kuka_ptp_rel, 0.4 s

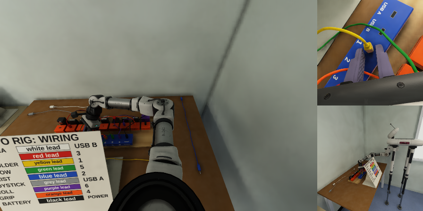R joints 12 78 -96 85 -65 66 -70, 619 396 865, -44 44 -78, 71 71 0, 21. Torso joints 688. Base. Camera 250 -3 1481, 69 -3 -72, -4 -100 0

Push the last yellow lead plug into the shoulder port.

PTP_REL {A1 1.22, A2 9.16, A3 0.34, A4 4.93, A5 -0.24, A6 2.47, A7 13.25}
